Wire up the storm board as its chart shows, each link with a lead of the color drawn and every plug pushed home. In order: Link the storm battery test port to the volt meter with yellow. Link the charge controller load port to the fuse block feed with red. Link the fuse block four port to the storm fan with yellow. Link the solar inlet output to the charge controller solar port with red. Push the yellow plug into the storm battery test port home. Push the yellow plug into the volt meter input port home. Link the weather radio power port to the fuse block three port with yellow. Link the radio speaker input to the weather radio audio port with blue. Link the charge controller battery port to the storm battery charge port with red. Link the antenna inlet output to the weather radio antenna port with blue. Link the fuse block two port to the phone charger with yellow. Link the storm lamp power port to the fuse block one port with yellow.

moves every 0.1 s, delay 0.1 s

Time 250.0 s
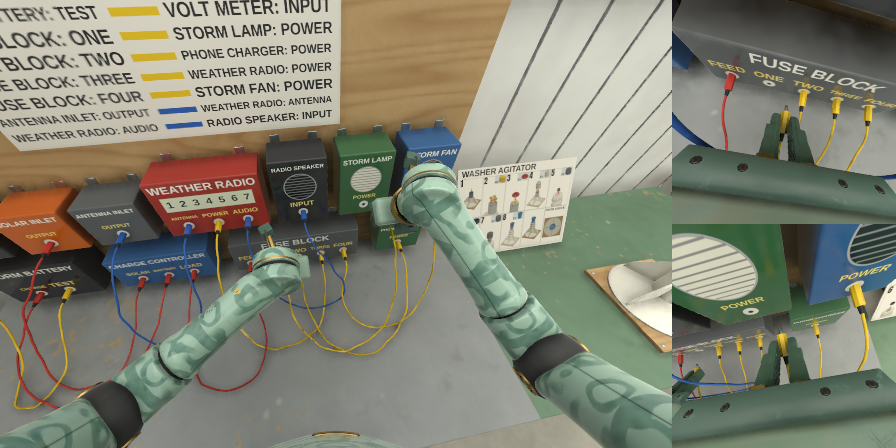C548 R528611354489582556598500518011e575602276 L471645341490582557599500517012e424610261 E500547

R480502506 L490524507
R481502507499500499500 L488521508
R485502507 L485514508e488495504
R491501508 L483506508e486494504
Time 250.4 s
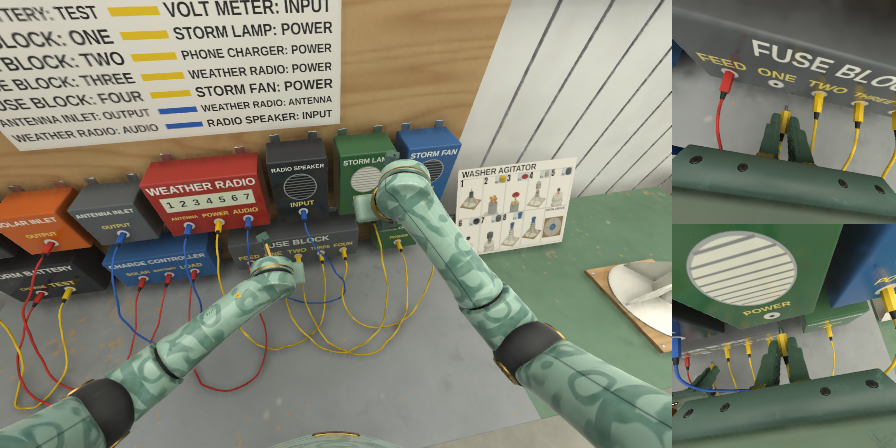C548 R520612357490583555598500518011e569601280 L466653344490581557599500517012e420609262 E500547

R496500507 L486501509
R498499507 L492499509
R499499507 L495499509
R499499507 L497499509
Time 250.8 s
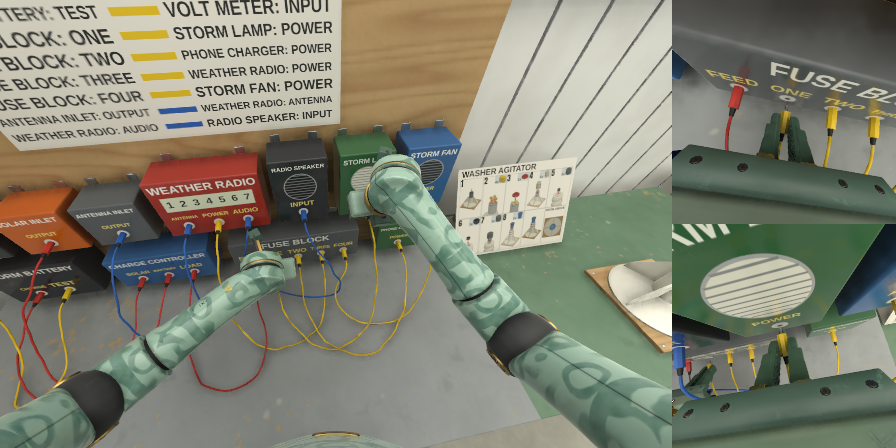C548 R518612360490583555598500518011e568599282 L462654348490581557599500517012e418607264 E500547

R499499507 L498499509
R499501509 L499500509
R498501510 L498500510
R498501511 L498500511
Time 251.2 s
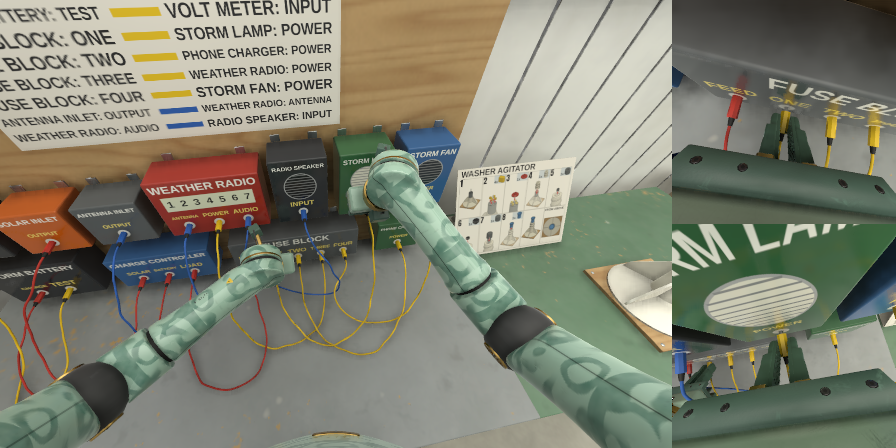C547 R518611363490583555598500518011e566598285 L461654352490582557599500517012e419606267 E500547

R498501511 L498500512
R498501509 L498500511
L499500508
hold
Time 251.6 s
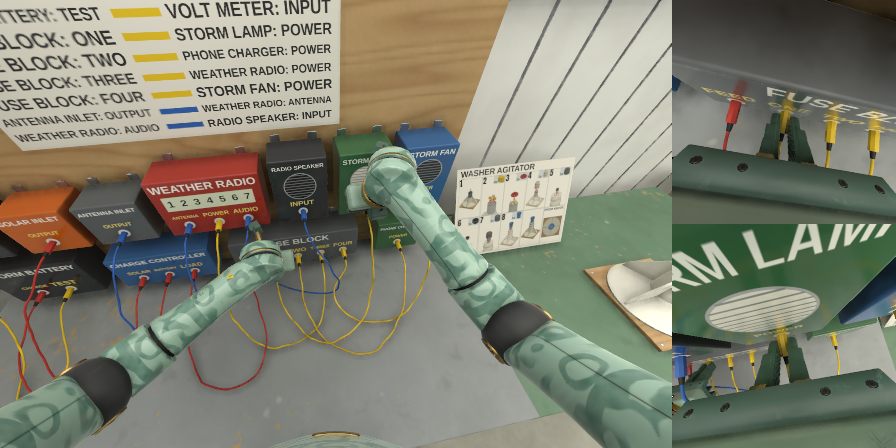C547 R518611364491584554598499518011e566597286 L461654354490582556599500517012e419606269 E500547

hold
R500501504e506500499 L500500503
R501501499e507502496 L501500499
R501501498e505503496 L501500498
R500501498e502501499
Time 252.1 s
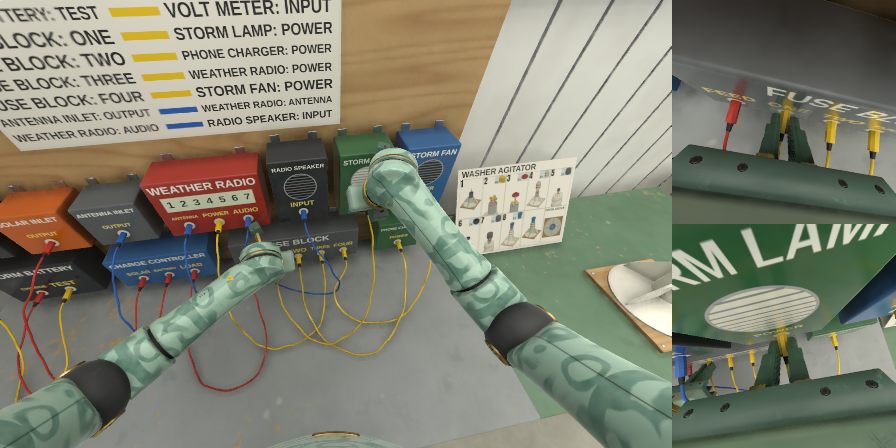C548 R518612362490583555598500518011e568598283 L461654352490582557599500517012e419606266 E500547

hold
hold
R500501498499500500512 L500500499500500499512
hold
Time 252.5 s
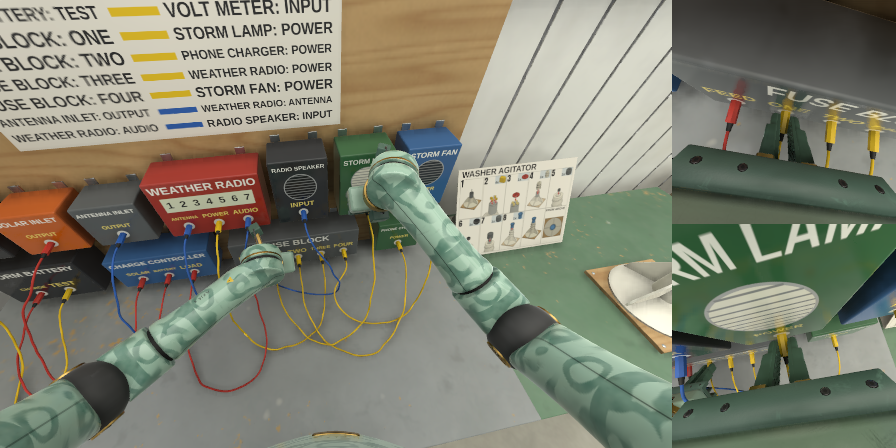C548 R518612362490583556598500518011e568597283 L461654352490581557599500517012e419606266 E500547

hold
hold
R500498499 L500498499
R501495497 L500496497
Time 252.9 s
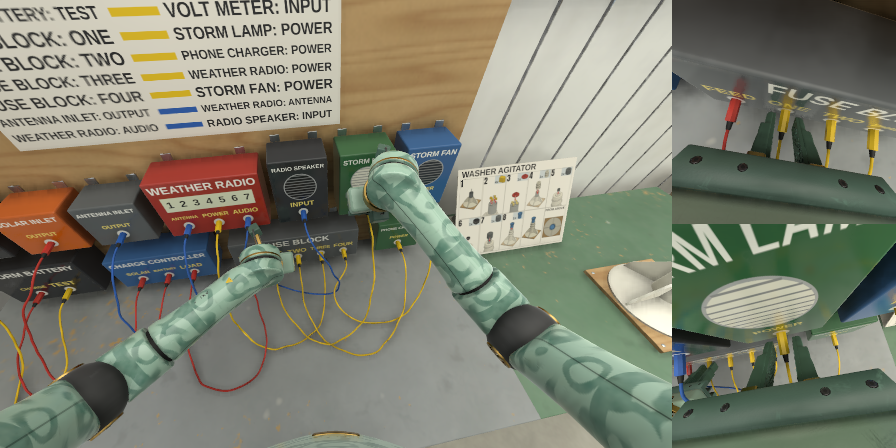C548 R518612362490583555598500518023e568598283 L461654352491581557599499517024e418606266 E500547

R501491493 L502492494
R502488487 L505488492
R504484481500501500503 L510486491
R505482473 L515486490
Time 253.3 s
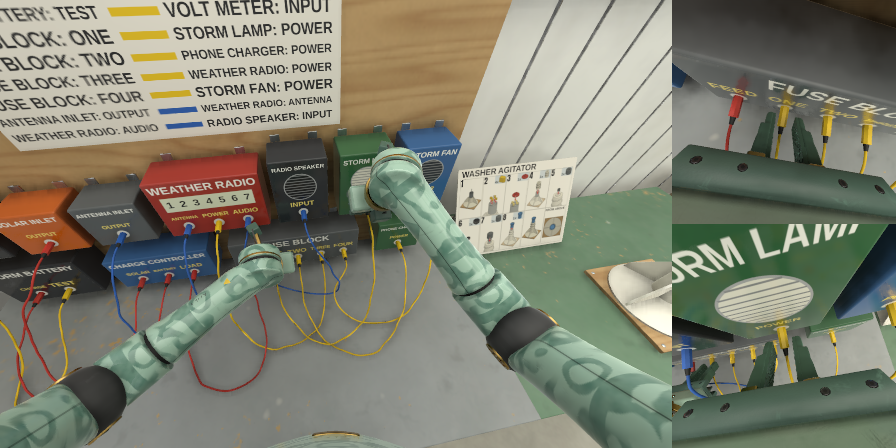C548 R519608358490583555598500518023e568599282 L463650349491581557599499517024e419607264 E500547

R507486466500501500509 L517487485500499501504e509505497
R511492461500503500500 L517488479
R516500458500506500509 L515487472500499500510
R519507457500508500500 L511484464
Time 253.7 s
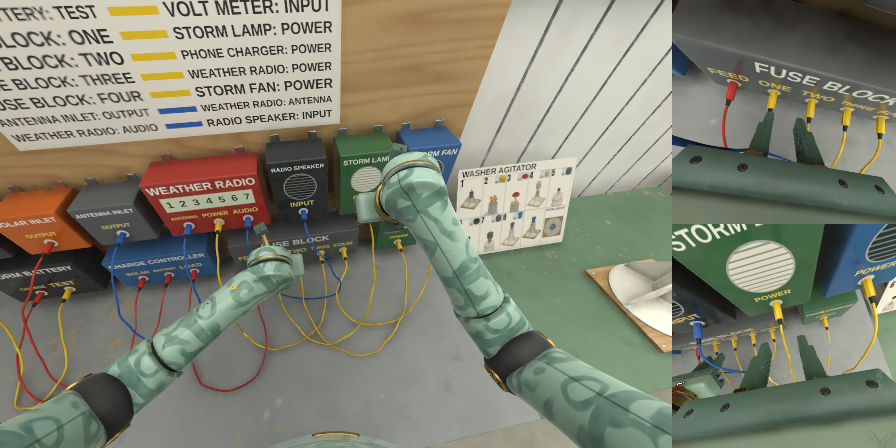C548 R523603343491583556599501514044e566606272 L470644341490581557598500518038e423610260 E500547

R523515460500510499511e511519462 L506482458499497500514
R528522465500511499500e522515462 L502482455499494500500
R531528471500512500511e531511463 L498484455499491500515
R533533476500513500500e536506465 L492488455499488501500
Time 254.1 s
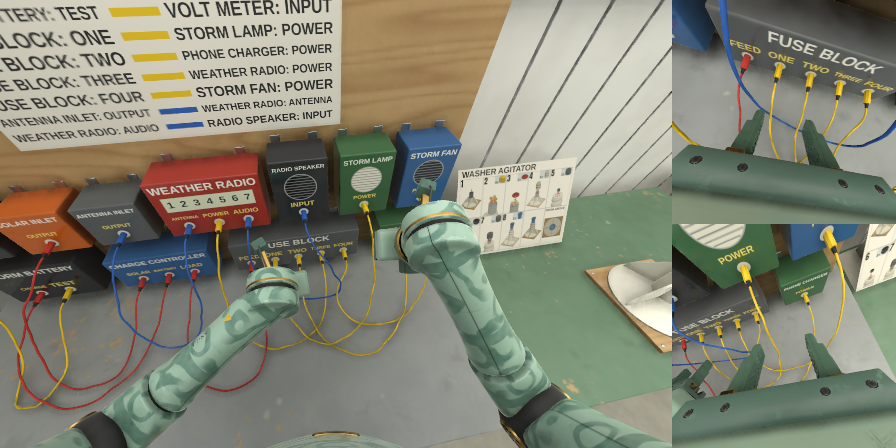C548 R533610327500582557600501500066e575613256 L472637324488582556597499523065e427616247 E500547

R532532481500512499500e536501468 L488493459500486501500
R529529484499510499500e532497473 L486497464500486501500
R522523488499508500500 L488500472500488501500
R516516492500506500500 L491501482500491501500
